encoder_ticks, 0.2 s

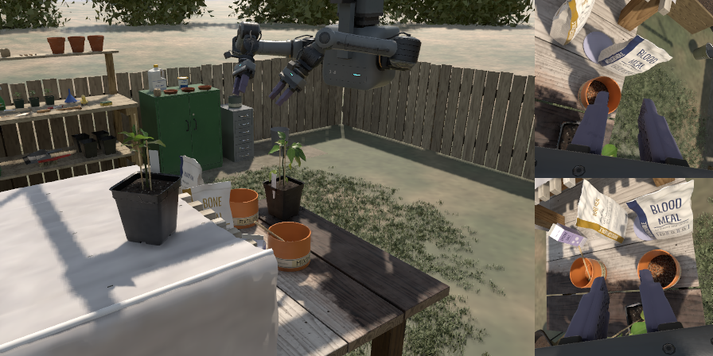R joints 91 49 -72 108 -75 -15 -22, 591 -182 1475, 57 26 -78, -10 -92 -38, 34. L joints 102 35 -89 98 -59 -7 -24, 616 50 1475, 51 -42 -75, -10 -90 43, 34. Torso joints 754. Base. Camera 1915 1241 1839, -67 -64 -36, -69 72 0
3087,2609,1232,3278,1189,1881,1797,34,3204,2442,1040,3167,1373,1970,1776,34,754,0,0,2048

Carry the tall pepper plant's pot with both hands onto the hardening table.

3088,2609,1232,3277,1189,1881,1796,34,3204,2442,1040,3166,1374,1970,1775,34,754,-18,10,2035
